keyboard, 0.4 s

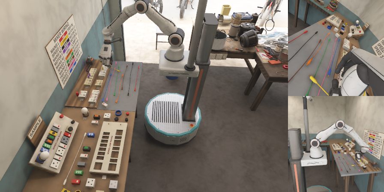R -311 1062 1452, 5 100 -2, -19 -1 -98, 8, tips 24 46 154, 25 88 157, 9 61 105, -14 57 93, -31 56 84. Base. Camera 1132, 0 71 71, 100 0 0

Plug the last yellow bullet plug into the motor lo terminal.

> d29 f12 w19 k1 e1 l7 little 0 -1 1
